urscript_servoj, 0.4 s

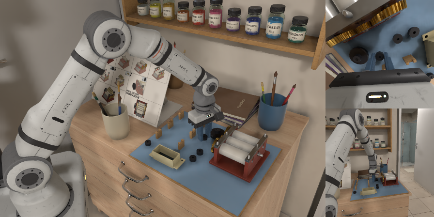R joints -12 38 96 0 45 -92, 618 123 41, 1 0 -100, -97 -25 -1, 23. Torso joints 356. Camera 295 -613 722, 19 80 -57, 96 -27 -7
servoj([-0.2158, 0.6696, 1.6742, 0.0019, 0.7900, -1.6131])
rq_move(201)
set_torso([0.356])

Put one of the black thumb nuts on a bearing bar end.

servoj([-0.1522, 0.5670, 1.6603, -0.0067, 0.9146, -1.9593])
rq_move(254)
